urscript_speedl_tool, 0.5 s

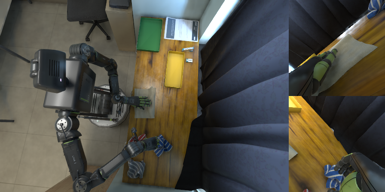R 36 1021 -99, -1 100 0, 98 1 18, 46, tips 15 16 124, 21 77 125, 4 77 125, -13 78 122, -28 79 109. L -40 1211 168, 44 90 -2, -90 44 7, 30, tips 56 -104 74, 27 -144 97, 4 -155 100, -18 -145 97, -40 -123 85. Base. Camera 1922, 0 98 20, 100 0 0

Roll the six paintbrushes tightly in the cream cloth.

speedl(in_tool([0.000, 0.000, 0.000, 0.00, 0.00, 0.00]), a=5) # right
rq_move(133) # right
set_thumb([0.000, 0.000, 0.000]) # right
set_index([0.000, 0.000, 0.000]) # right
set_middle([0.000, 0.000, 0.000]) # right
set_ring([0.000, 0.000, 0.000]) # right
set_little([0.000, 0.000, 0.000]) # right
speedl(in_tool([0.000, -0.002, -0.005, 0.00, 0.00, 0.00]), a=5) # left
rq_move(180) # left
set_thumb([0.000, 0.000, 0.000]) # left
set_index([0.000, 0.000, 0.000]) # left
set_middle([0.000, 0.003, -0.001]) # left
set_ring([0.000, 0.000, 0.000]) # left
set_little([0.000, 0.000, 0.000]) # left
set_base([0.000, 0.000, 0.000])
